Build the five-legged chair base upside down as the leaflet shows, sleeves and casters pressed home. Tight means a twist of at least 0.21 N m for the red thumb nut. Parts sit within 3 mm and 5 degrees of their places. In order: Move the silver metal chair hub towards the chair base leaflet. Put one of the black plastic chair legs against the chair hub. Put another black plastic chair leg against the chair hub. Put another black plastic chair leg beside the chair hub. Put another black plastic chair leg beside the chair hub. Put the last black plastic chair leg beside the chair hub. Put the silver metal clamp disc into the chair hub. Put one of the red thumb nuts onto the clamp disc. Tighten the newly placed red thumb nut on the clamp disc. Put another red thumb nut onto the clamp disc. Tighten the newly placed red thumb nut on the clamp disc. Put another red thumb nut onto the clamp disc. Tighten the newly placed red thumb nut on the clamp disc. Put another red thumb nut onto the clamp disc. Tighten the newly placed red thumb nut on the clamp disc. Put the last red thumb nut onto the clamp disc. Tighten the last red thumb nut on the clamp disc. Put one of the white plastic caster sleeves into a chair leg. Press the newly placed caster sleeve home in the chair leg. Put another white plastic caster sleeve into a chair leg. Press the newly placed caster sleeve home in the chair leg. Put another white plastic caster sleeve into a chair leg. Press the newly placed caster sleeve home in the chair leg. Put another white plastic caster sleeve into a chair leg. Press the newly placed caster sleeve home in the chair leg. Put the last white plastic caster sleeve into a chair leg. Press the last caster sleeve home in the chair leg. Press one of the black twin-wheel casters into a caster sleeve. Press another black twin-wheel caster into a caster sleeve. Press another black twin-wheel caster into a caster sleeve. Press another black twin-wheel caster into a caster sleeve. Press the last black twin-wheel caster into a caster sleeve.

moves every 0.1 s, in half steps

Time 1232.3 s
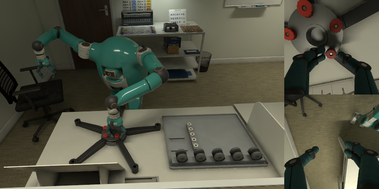C534 R318672568500600500600500505067t500457645i512541647m488542647e327612642 L459705445500600500598500479032t500525645i512476646m488476646e522629482

L500500500500398500500e498490501
L500500500501438502500
L500500500501478502500
hold
hold
Lt500496500i500504500m500504500
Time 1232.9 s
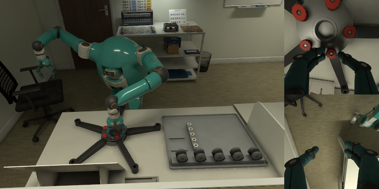C534 R318672568500600500600500505067t500457645i512541647m488542647e327612642 L459705445500600500599500517032t500525645i512476646m488476646e522628482

L499498503500502500500t500495500i500505500
Lm500504500
L498498501499504498500t500495500i500505500m500504500
L500500500499506498500t500501500i500505500m500504500
L500500500500510500500t500501500i500505500m500504500
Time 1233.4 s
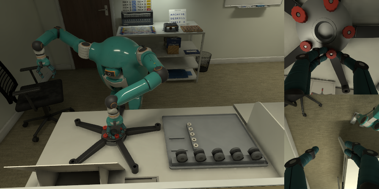C534 R318672568500600500600500505067t500457645i512541647m488542647e327612642 L459704445500600500599500514022t500521646i512482647m488482646e521628482

L500500500500524500500t500498500i500501500m500501500
L500500500500542500500t500487496i500507497m500507497
L500502500500570500500t500477491i500515494m500514494
L500502500500592500500t500473486i500521490m500520491
L500502500500602500500t500474487m500519492
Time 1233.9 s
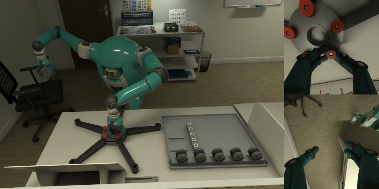C534 R318672568500600500600500505067t500457645i512541647m488542647e327612642 L459705445500600500593500463017t500518645i512484646m488484646e522629482

L500504500499604498500t500474487i500521491m500520492
L500504500499604498500
L498506501499604498500e497500499
L498508501499606498500
L500508500499606498500
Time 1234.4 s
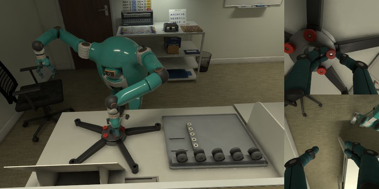C534 R318672568500600500600500505067t500457645i512541647m488542647e327612642 L459705445500600499520499402017t500518645i512484646m488484646e522630482

L500508500499604498500
L500508500501604497500
L500508500501604497500
L500508500500604500500
L501508502500604500500e503498501
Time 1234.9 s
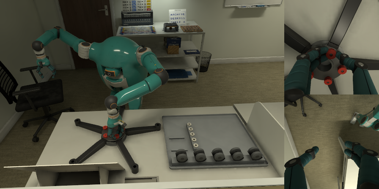C534 R318672568500600500600500505067t500457645i512541647m488542647e327612642 L458705445500600500429500430017t500518645i512484646m488484646e522632482

L501508502499604498500
L501508502499604498500
L501508502500606500500
L501508502500606500500
L501508502500604500500
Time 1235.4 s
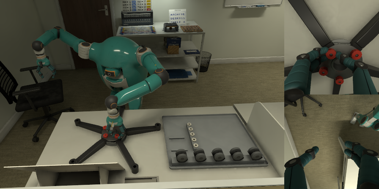C534 R318672568500600500600500505067t500457645i512541647m488542647e327612642 L458705445500600500402500521017t500518645i512484646m488484646e522632482

L503508501500604500500
L503508501499606498500e500500500
L503508501499604498500e500498500
L502508499500604500500
L502508499500604500500
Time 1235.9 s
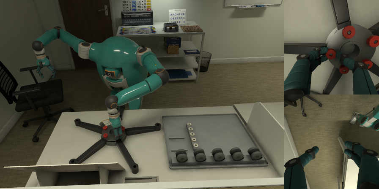C534 R318672568500600500600500505067t500457645i512541647m488542647e327612642 L459705446499600500464500593017t500518645i512484646m488484646e523632482

L503508501499604498500
L502508499499604498500
L502508499501604497500
L502508499501604497500
L502508499500598500500e500500500
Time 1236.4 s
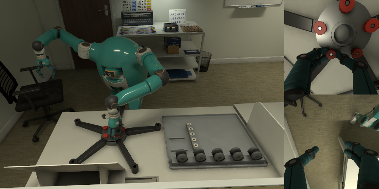C534 R318672568500600500600500505067t500457645i512541647m488542647e327612642 L459705445500600500558500582017t500518645i512484646m488484646e523633482

L502508499500562500500
hold
hold
L500508500502500499500
hold
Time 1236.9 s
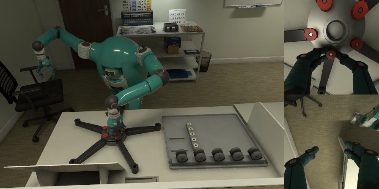C534 R318672568500600500600500505067t500457645i512541647m488542647e327612642 L459705445500600500578500563017t500518645i512484646m488484646e523633482

hold
L500506500500498500500t500480491i500516494m500515494
L500502500500496500500t500493498i500506499m500505499
L500500500t500501500i500499500m500499500
L500498500499490498500t500502500i500498500m500498500
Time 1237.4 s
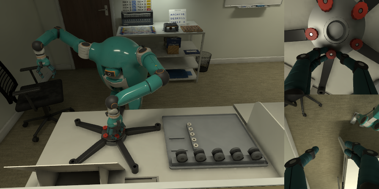C534 R318672568500600500600500505067t500457645i512541647m488542647e327612642 L459705445500600500577500564020t500520645i512482646m488482646e523633482

L500498500499454498500t500503500i500497500m500497500
L498500501500418500500t500503500i500496500m500497500
L498500501501402502500m500497500
L500500500501398502500i500497500
L500500500501398502500t500501500i500498500m500498500e497492499
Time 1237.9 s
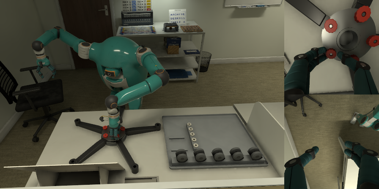C534 R318672568500600500600500505067t500457645i512541647m488542647e327612642 L459705446500600500507500600028t500523645i512478647m488478646e523633482

L498500501500400500500t500501500i500498500m500498500
L497500499500398500500t500502500
L500502500501400502500
L500500500501398502500
L499500498501398502500m500499500
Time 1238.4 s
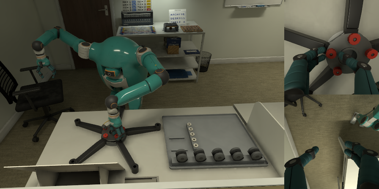C534 R318672568500600500600500505067t500457645i512541647m488542647e327612642 L458705445500600500429500570031t500525645i512476647m488477646e522632482

L499500498500400500500
L500500500500400500500e497492499
L500500500501400502500
L499500498501398502500
L499500498500398500500
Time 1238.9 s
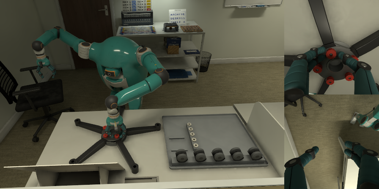C534 R318672568500600500600500505067t500457645i512541647m488542647e327612642 L458705445499600500404499472032t500525645i512476647m488476646e522631482

L499500498500400500500
L500500500501400502500e500494500
L502500499501400502500
L502500499500398500500
L502500499502398499500
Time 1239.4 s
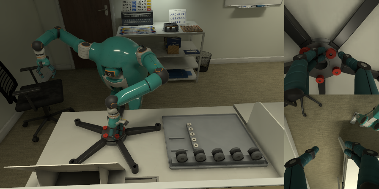C534 R318672568500600500600500505067t500457645i512541647m488542647e327612642 L458705445500600499468499405032t500525645i512476647m488476646e522630482

L500500500501398502500
L500500500500400500500e501492502
L503502501500400500500
L500500500501398502500
L501500502501398502500
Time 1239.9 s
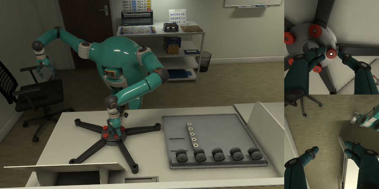C534 R318672568500600500600500505067t500457645i512541647m488542647e327612642 L459705445500600500559500419032t500525645i512476647m488476646e522630482

L501500502500400500500
L500500500500400500500e498488501
L500500500501398502500
L500498500501398502500
L501500502500406500500
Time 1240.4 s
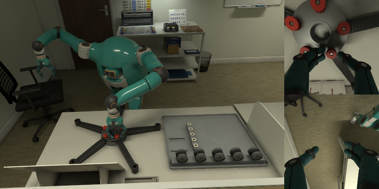C534 R318672568500600500600500505067t500457645i512541647m488542647e327612642 L459705445500600500600500502032t500525645i512476647m488476646e521628482

L501500502500442500500
L500500500
hold
L500500500500500500500
hold
Lt500496500i500504500m500503500
Lt500495500i500505500m500504500
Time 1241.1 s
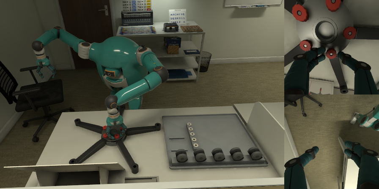C534 R318672568500600500600500505067t500457645i512541647m488542647e327612642 L459705445501600500598500519029t500523645i512478647m488477646e521628482

L499500498500502500500i500505500m500504500
Lt500495500i500505500m500504500
L500500500500504500500t500498500i500505500m500504500
L500500500500506500500t500501500i500505500m500504500
L500500500500510500500t500501500i500500499m500504501
